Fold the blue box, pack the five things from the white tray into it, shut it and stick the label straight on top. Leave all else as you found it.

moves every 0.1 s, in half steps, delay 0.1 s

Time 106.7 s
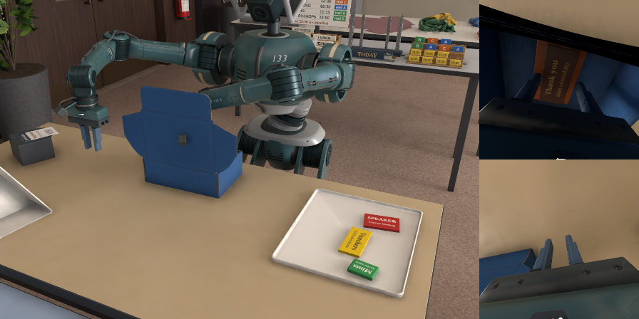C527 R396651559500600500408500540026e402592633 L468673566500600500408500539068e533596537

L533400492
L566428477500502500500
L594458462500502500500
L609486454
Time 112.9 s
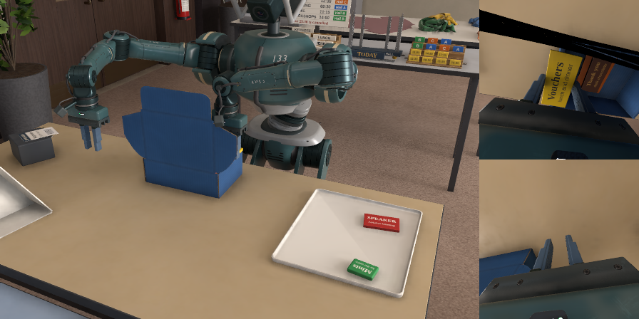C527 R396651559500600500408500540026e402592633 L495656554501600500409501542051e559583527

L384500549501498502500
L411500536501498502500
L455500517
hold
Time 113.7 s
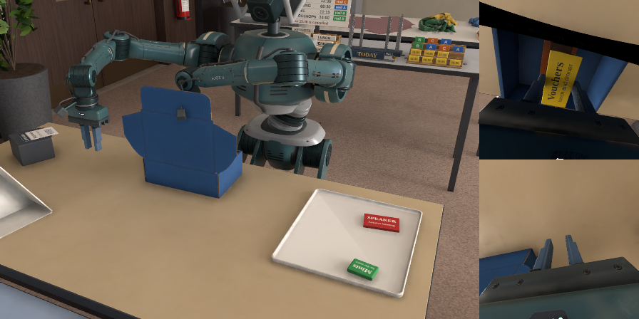C527 R396651559500600500408500539026e402592633 L468656566500600500408500539051e536586537

L500574500
L498580501e487534501
L498568501e488528502
L500546500e494522500
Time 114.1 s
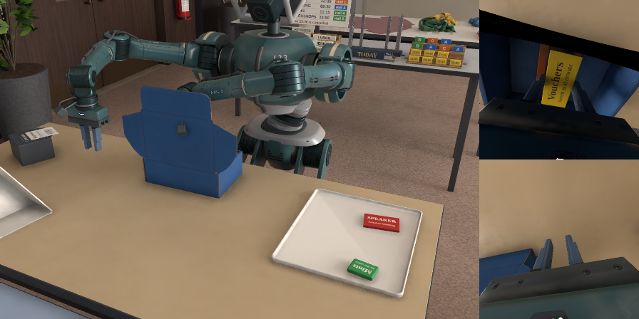C527 R396651559500600500408500540026e402592633 L468670566500600500408500539051e534593537

L500526500
L500512500
L500506500500500500513
hold
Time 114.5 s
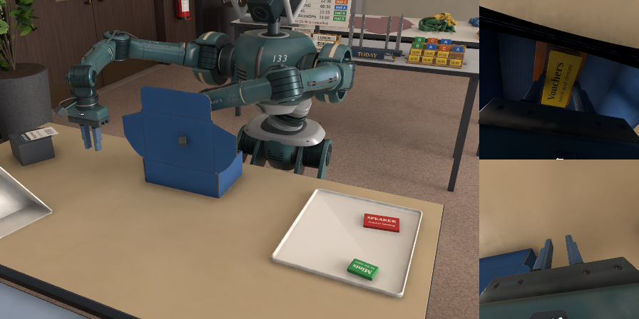C527 R396651559500600500408500540026e402592633 L468676566500600500408500539051e533596537

hold
hold
L502488499
L502460499
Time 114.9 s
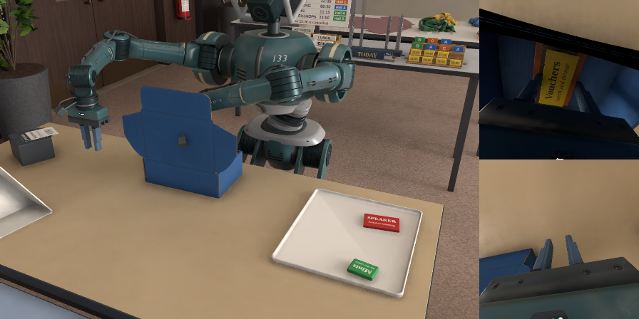C527 R396651559500600500408500540026e402592633 L468676566500600500408500539064e532596537

L506426500501506502507
L515400499500520500500
L541406489500530500500e547446484
L577438471498532501500
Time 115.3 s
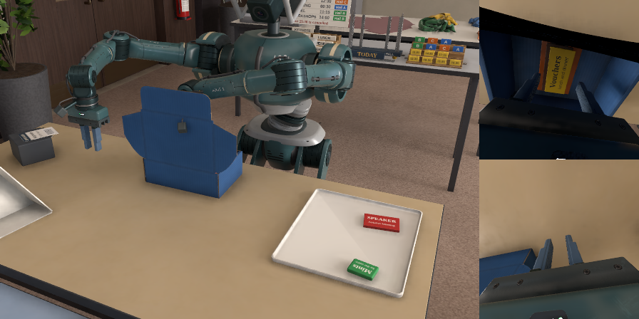C527 R396651559500600500408500540026e402592633 L470663566500600500411500545071e536589536

L602472459498532501500
L611494453499532498500
L614504452499532498500e617500464
L616508451499532498500e622504472
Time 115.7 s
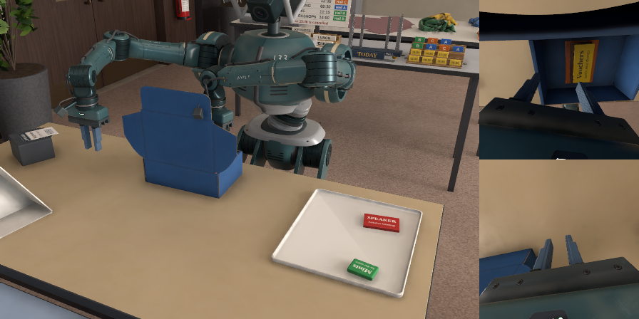C527 R396651559500600500408500539026e402592633 L489654558499600500424500565071e556584527

L616508451499532498500e626508482
L614510450499532498500e626514492
L615510449499532498500e630518504
L613512448497532499500e628522515
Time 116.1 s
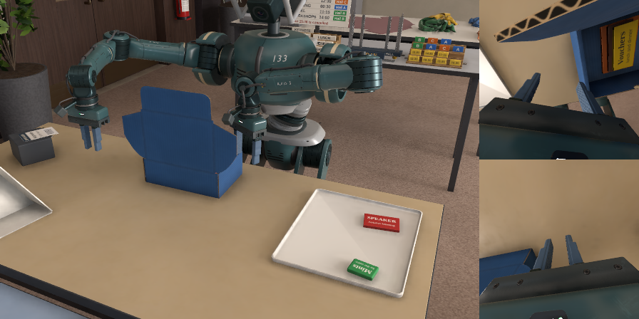C527 R396651559500600500408500540026e402592633 L513655548499600500442499581071e583585523

L612514446497532499500
L611516442499532496500
L610520441499532496500
L609520439499532498500
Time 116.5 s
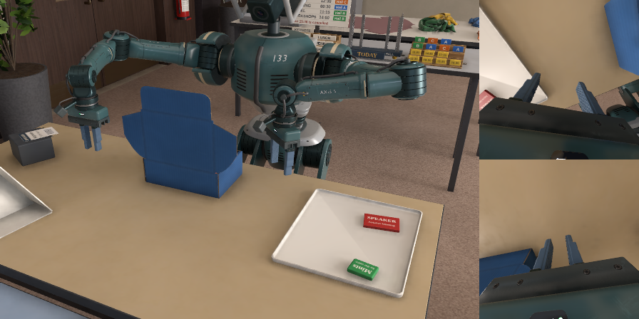C527 R396651559500600500408500540026e402592633 L534657538499600500460499592071e611591528

L607520439499532498500
L609522439499532496500e585530564
L608522441497532497500e573522566
L606518440497532497500
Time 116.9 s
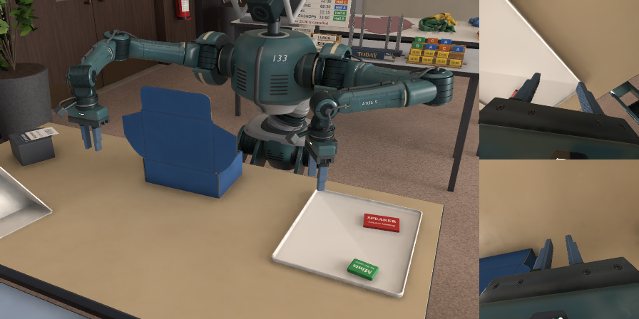C527 R396651559500600500408500540026e402592633 L559662523499600501486499599071e632599541

L606518440499532496500
L607520439499530498500
L609520439499532498500
L609520439499532496500
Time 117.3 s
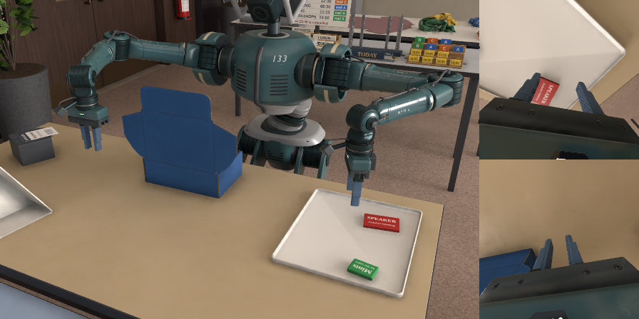C527 R396651559500600500408500540026e402593633 L582666511499600501509500600071e644605553

L583514455499526496500
L541508478
hold
L499500498
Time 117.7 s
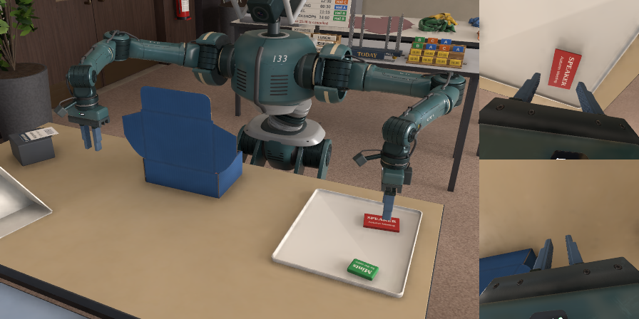C527 R396651559500600500408500540026e402592633 L598669502500600501527499596071e647607558

hold
L496516506
L489546517
L490558519500502500500
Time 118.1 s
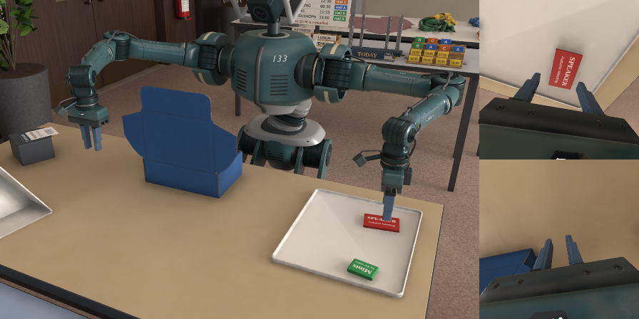C527 R396651559500600500408500540026e402592633 L598670502500600500527500596071e647607558

L493548509
L496530501
L500514500
L502504499500500500460
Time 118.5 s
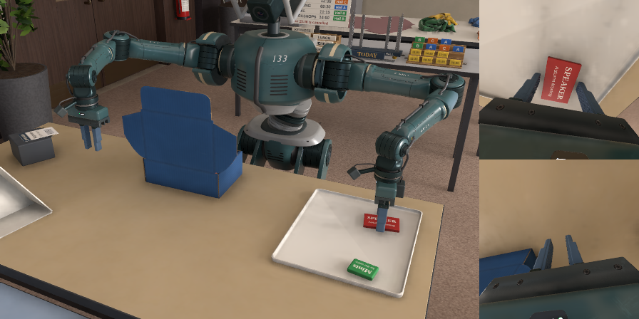C527 R396651559500600500408500540026e402592633 L597681504500600500527500596071e646608557

L500502500500500500460
L500502500500500500460
L500502500500500500460
L500502500500500500490
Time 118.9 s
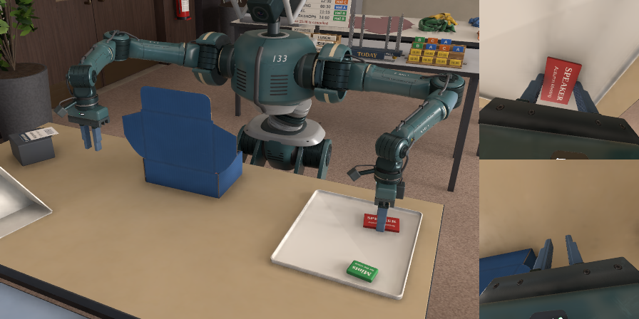C527 R396651559500600500408500539026e402592633 L597681504500600500527500596058e646608557

L500502500500500500490
L500492500500500500490
L500476500
L490448508498492501500
L471418526499478503500
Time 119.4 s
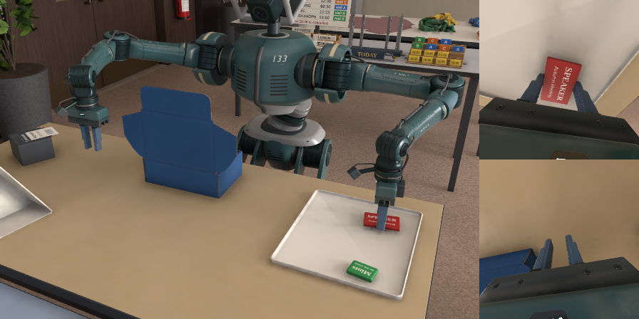C527 R396651559500600500408500540026e402593633 L597679505500600500527499596057e647608558

L443420541501468502500
L414446548503464501500
L391470551503464501500e462474446
L383482552503466501500e451464433
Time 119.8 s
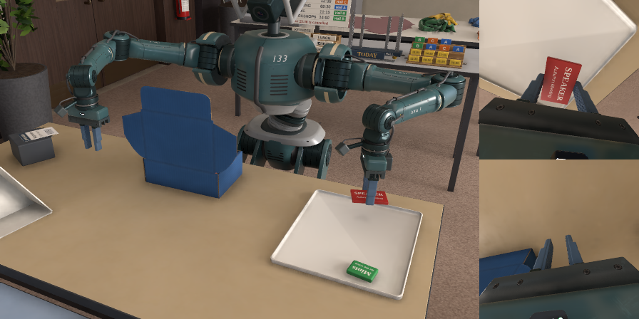C527 R396651559500600500408500540026e402592633 L585664512500600500507500600057e646606556

L382484554501466502500
L382486554501466502500
L381486552503466503500
L379486553503464503500
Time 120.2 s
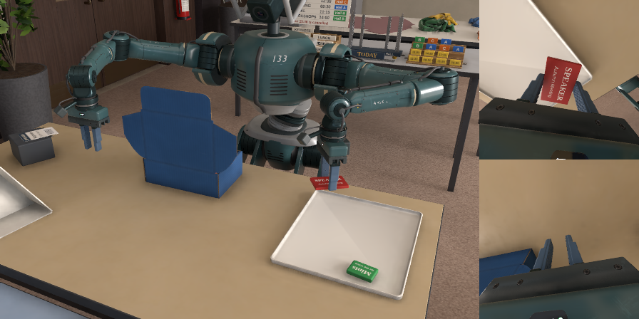C527 R396651559500600500408500540026e402592633 L561660523501600499482501598057e633599542

L382486554503464503500e389460435
L382488554501464504500e380460445
L381490552501464502500e375466454
L381492552503464501500e369476465
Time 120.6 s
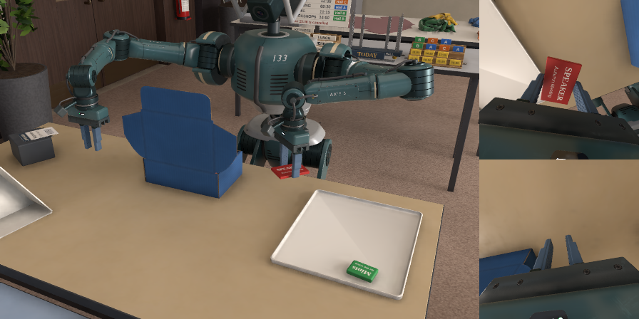C527 R396651559500600500408500539026e402592633 L536657534501600500456500590057e610590528

L380494555503464503500e363482478
L383498553501466504500e368488491
L382500554501466502500e368488502
L383500553503464501500e370492514
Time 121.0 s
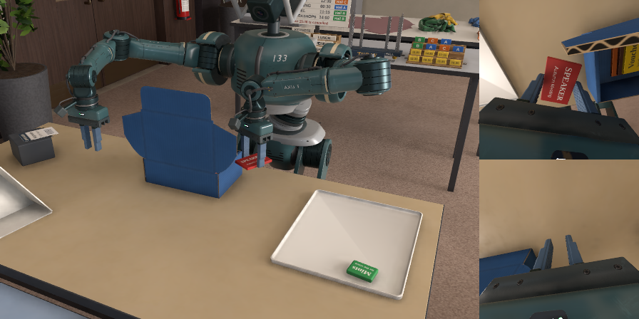C527 R396651559500600500408500540026e402592633 L511656546501600500435501576057e581586523

L382500554503464501500e375496525
L383500553501466502500e381498535
L383500553501466502500
L382498554501464502500
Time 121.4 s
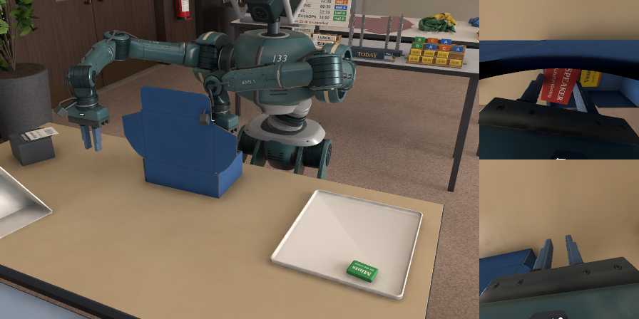C527 R396651559500600500408500540026e402592633 L490656556501600500419501559057e553585528

L410500539501472502500
L456500519
hold
hold
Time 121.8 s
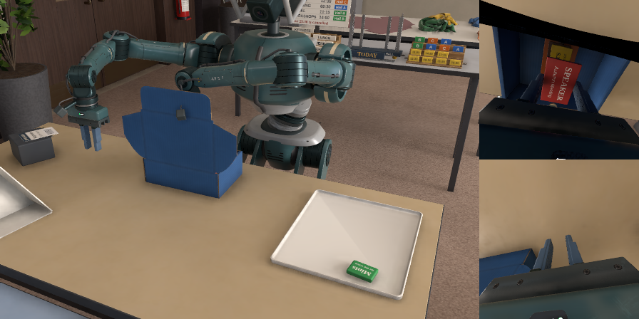C527 R396651559500600500408500540026e402592633 L468656566501600500408501540057e536587537

hold
hold
hold
L501500497500498500500
hold
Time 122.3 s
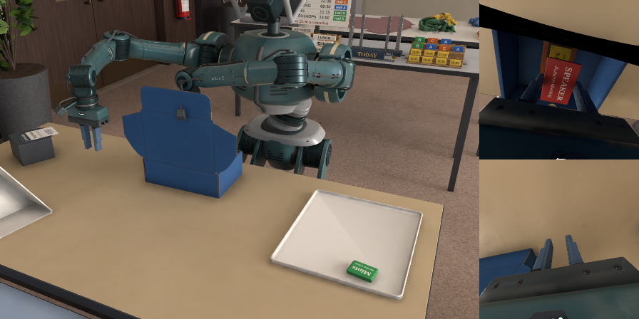C527 R396651559500600500408500540026e402592633 L468656566500600500408500540057e536587537

hold
hold
L500530500
L500558500
L500572500e487530501
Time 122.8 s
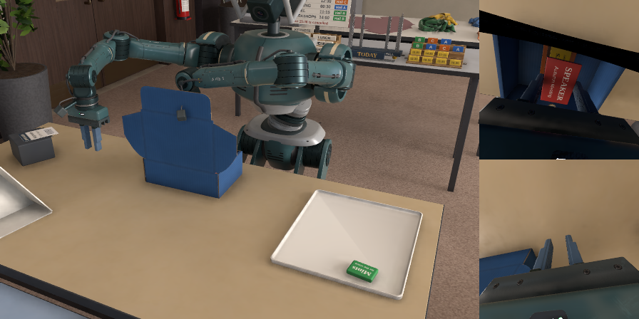C527 R396651559500600500408500540026e402592633 L469658566500600500408500539057e536588536

L498568501
L498554501
L500534500
L500518500
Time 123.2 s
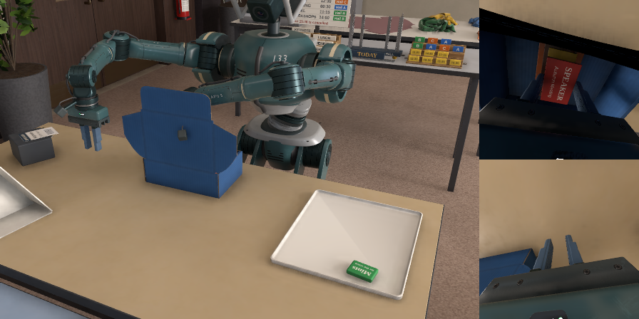C527 R396651559500600500408500540026e402592633 L468672566500600500408500539057e534594537

L500508500500500500512
hold
hold
hold
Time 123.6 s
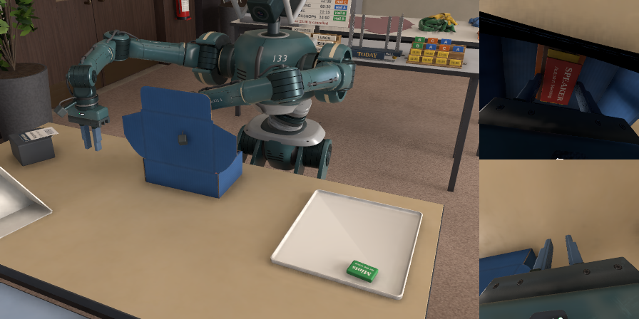C527 R396651559500600500408500540026e402592633 L468675566501600500408500539069e533596537

L500494500
L500470500
L502442499500502500490
L516414496500516500500
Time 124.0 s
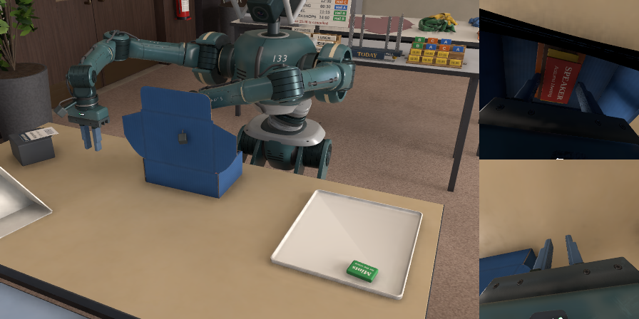C527 R396651559500600500408500540026e402592633 L468673566500600500408500539069e534595536

L535404491500530500500e544446485
L570428475498536501500e572454470
L599466462498536501500e596474459
L612494452500536500500e611494455
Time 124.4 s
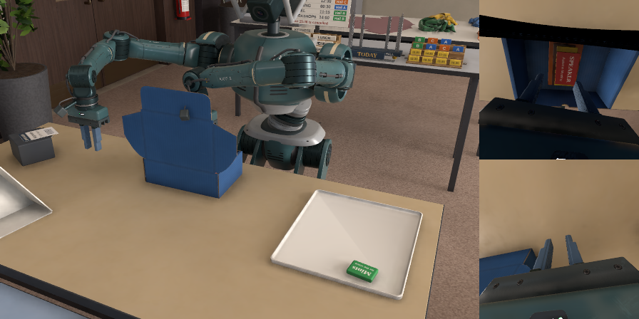C527 R396651559500600499408500539026e402592633 L476655563500600500416500555059e543585533

L617504448499536498500e620502460
L618508450499536498500e623508470
L617508448499538498500e628512481
L617510447499538498500e631518490
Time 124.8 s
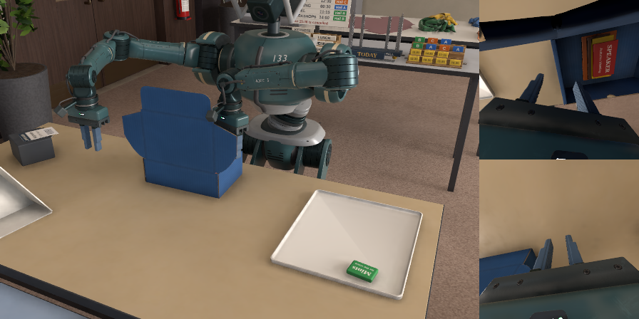C527 R396651559500600500408500539026e402592633 L500654553499600500434499575059e568585524

L613510444497536499500e628518504
L606512431497536497500
L597512418499536496500
L584516406499536496500
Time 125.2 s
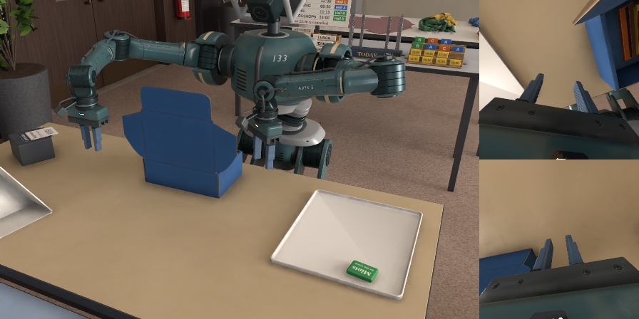C527 R396651559500600500408500539026e402592633 L524656540499600500457500590059e597589524

L572518397499536498500
L565518391499536498500e555520522
L565518389497536499500e544514520
L562516388497538499500
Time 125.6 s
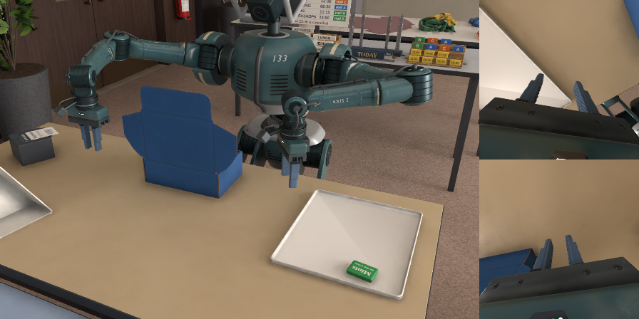C527 R396651559500600500408500540026e402592633 L540660520500600501482499598059e614595529

L561516391497536497500
L562516388497536497500
L563516390499536498500
L563518390499538498500
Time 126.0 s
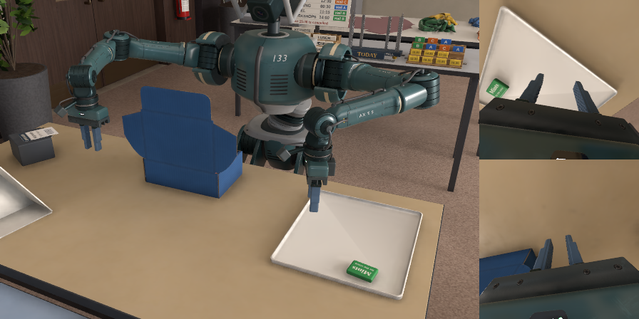C527 R396651559500600500408500540026e402592633 L552663496500600500509500600059e618598531

L561518391497538499500e480508488
L560518389497538499500e471504485
L561516391497536499500
L556516401497532499500
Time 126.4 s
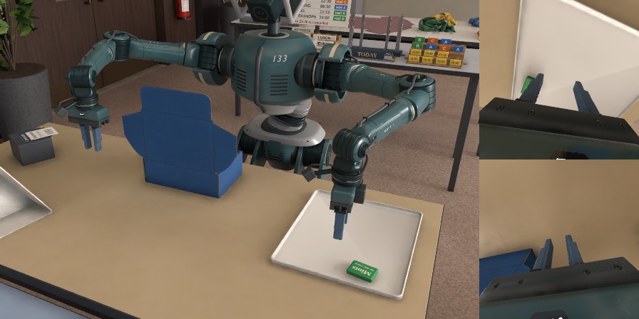C527 R396651559500600500408500540026e402593633 L566666473500600501536499593059e615600528

L549514410499530498500
L535512431499524498500
L516506464
hold
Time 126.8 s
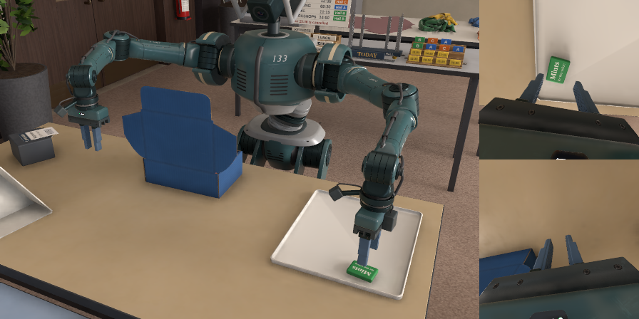C527 R396651559500600500408500540026e402592633 L576669456500600501554499584059e603605523

hold
L497500499
L493514503
L483544511
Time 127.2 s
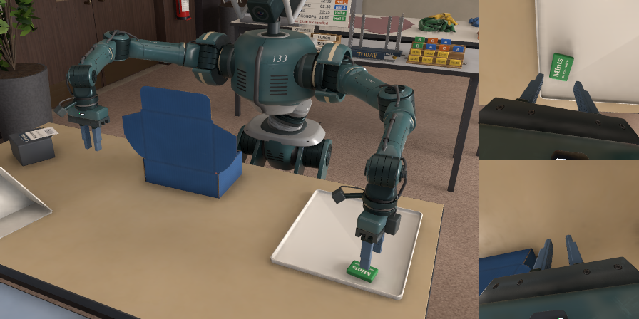C527 R396651559500600500408500540026e402592633 L577669453500600501556499583059e602605523

L480560514
L487552509
L494530502
L498516501
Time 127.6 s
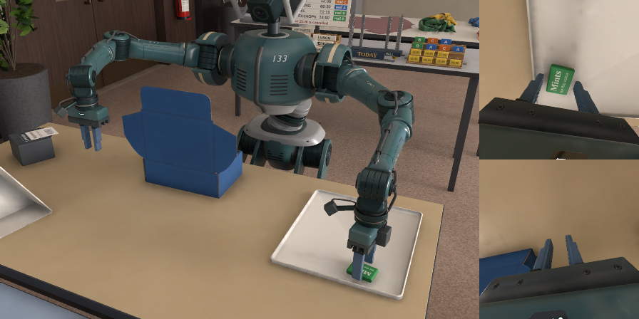C527 R396651559500600500408500540026e402592633 L574679455500600501556499583059e602609523

L500508500498502501460
L500504500500502500460
L500506500500500500460
L500504500500500500460
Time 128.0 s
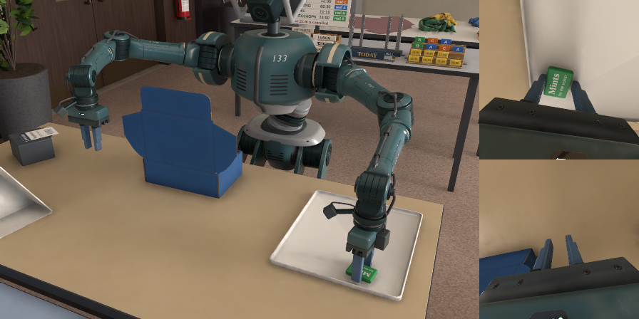C527 R396651559500600499408500539026e402592633 L573681455500600500557500582046e601610523

L500504500500500500490
L500504500500500500490
L500496500498500501490
L500480500
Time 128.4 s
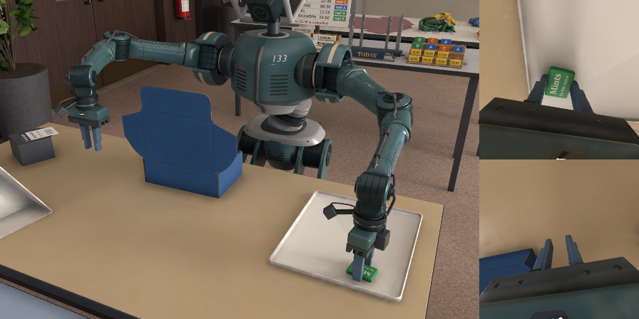C527 R396651559500600500408500540026e402592633 L574681455500600500556499583044e601610523

Re500500500 L494452511500492500500e517468504
L482420532501476502500e535450512
L465414560501466502500
L451442585501462502500
